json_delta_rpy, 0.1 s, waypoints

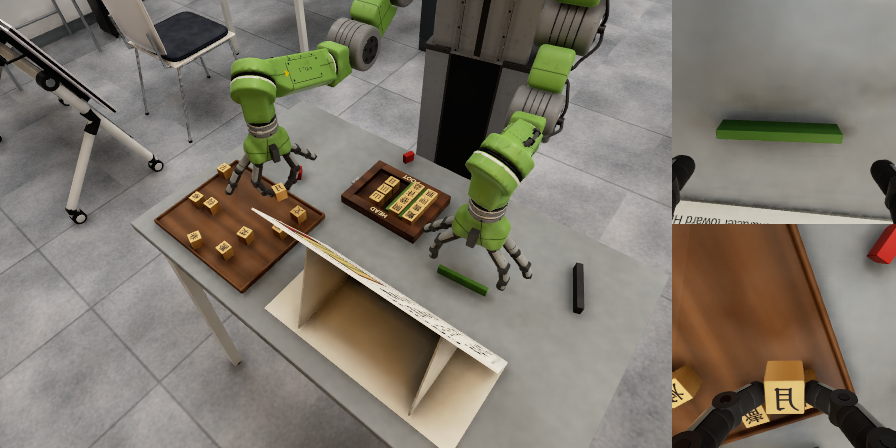R 486 -239 85, 1 -1 -100, -87 50 -1, 126, tips 18 -99 131, 18 104 128, -18 19 147, -18 -19 147. L 461 206 63, 0 0 -100, 4 100 0, 126, tips 18 99 131, 18 -103 128, -18 -67 147, -18 67 147. Base. Camera 986 283 782, -51 -38 -77, -53 85 -6

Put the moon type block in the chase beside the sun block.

{"right": {"position": {"x": -50.9, "y": 55.7, "z": -0.6}, "rotation": {"roll": 0.1, "pitch": 0.4, "yaw": 33.5}, "thumb": {"thumb_x": 0.0, "thumb_y": -0.7, "thumb_z": -0.8}, "index": {"index_x": 0.0, "index_y": -0.2, "index_z": 0.2}, "middle": {"middle_x": 0.0, "middle_y": -7.7, "middle_z": -2.6}, "ring": {"ring_x": 0.0, "ring_y": 7.7, "ring_z": -2.5}}, "left": {"position": {"x": 0.4, "y": -0.4, "z": 0.8}, "rotation": {"roll": 0.3, "pitch": -0.4, "yaw": -0.2}, "thumb": {"thumb_x": 0.0, "thumb_y": 0.1, "thumb_z": 0.3}, "index": {"index_x": 0.0, "index_y": 0.3, "index_z": 0.1}, "middle": {"middle_x": 0.0, "middle_y": -0.1, "middle_z": -0.6}, "ring": {"ring_x": 0.0, "ring_y": 0.5, "ring_z": 0.1}}, "base": {"forward": 0.1, "left": -0.1, "turn_left": 0.0}}
